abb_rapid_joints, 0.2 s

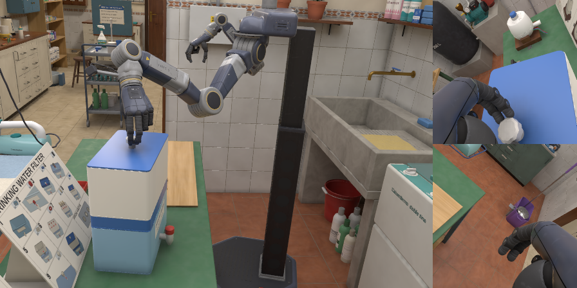R joints 82 59 -48 118 76 -101 -3, 386 -335 400, 0 0 -100, 94 33 0, 53, tips 15 13 124, 24 81 126, 7 81 125, -10 40 66, -21 39 59. L joints 64 65 -26 59 -13 -110 69, 347 704 351, 0 0 -100, 56 -83 0, 30, tips 15 -24 124, 24 -68 125, 6 -69 125, -10 -40 66, -21 -39 59. Torso joints 745. Base. Camera -23 1652 740, 13 -92 -37, -98 -16 6
T_ROB_R: MoveAbsJ [82.4,59.1,-48.1,117.9,75.8,-101.1,-2.5], vmax, fine, tool0;
T_ROB_R: g_MoveTo 53.0;
T_ROB_R: Set_thumb [15.0,12.7,124.2];
T_ROB_R: Set_index [24.1,80.7,125.5];
T_ROB_R: Set_middle [6.6,80.6,125.2];
T_ROB_R: Set_ring [-9.9,39.9,65.9];
T_ROB_R: Set_little [-21.5,39.5,59.4];
T_ROB_L: MoveAbsJ [63.6,64.6,-25.8,59.3,-12.8,-110.0,69.1], vmax, fine, tool0;
T_ROB_L: g_MoveTo 30.2;
T_ROB_L: Set_thumb [14.8,-23.7,124.2];
T_ROB_L: Set_index [23.9,-68.4,125.5];
T_ROB_L: Set_middle [6.3,-69.2,124.9];
T_ROB_L: Set_ring [-9.8,-40.5,66.0];
T_ROB_L: Set_little [-21.4,-39.2,59.5];
Set_torso [744.5];
Set_base [0.0,0.0,0.0];

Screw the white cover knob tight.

T_ROB_R: MoveAbsJ [82.6,58.8,-48.2,118.0,75.6,-101.0,-2.7], vmax, fine, tool0;
T_ROB_R: g_MoveTo 52.8;
T_ROB_R: Set_thumb [14.7,12.5,124.2];
T_ROB_R: Set_index [24.9,80.7,125.5];
T_ROB_R: Set_middle [6.5,80.8,125.2];
T_ROB_R: Set_ring [-10.0,39.9,65.8];
T_ROB_R: Set_little [-21.4,39.7,59.1];
T_ROB_L: MoveAbsJ [68.8,60.8,-28.2,68.2,-6.0,-104.2,55.0], vmax, fine, tool0;
T_ROB_L: g_MoveTo 12.6;
T_ROB_L: Set_thumb [15.9,-37.2,121.3];
T_ROB_L: Set_index [22.8,-61.4,123.9];
T_ROB_L: Set_middle [6.3,-63.2,123.4];
T_ROB_L: Set_ring [-9.8,-40.5,63.5];
T_ROB_L: Set_little [-20.9,-39.2,56.9];
Set_torso [745.9];
Set_base [0.0,-0.1,0.0];
